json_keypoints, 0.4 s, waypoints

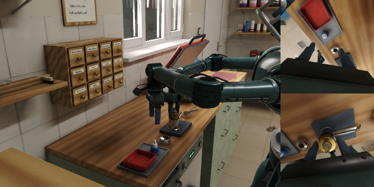R 512 6 107, 0 0 -100, -22 -98 0, 58. L 531 241 175, 0 0 -100, 62 -79 1, 74. Base. Camera 177 1167 608, 39 -87 -31, -91 -41 -2
{"right": {"points": [512.1, 5.8, 227.0, 520.8, 44.1, 107.2, 503.6, -31.7, 106.9]}, "left": {"points": [530.2, 241.5, 295.1, 559.5, 203.9, 175.3, 501.7, 277.8, 174.8]}, "base": [0.0, 0.0, 0.000]}

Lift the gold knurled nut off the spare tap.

{"right": {"points": [511.5, 6.3, 227.2, 546.2, 24.8, 107.4, 477.7, -11.9, 107.1]}}
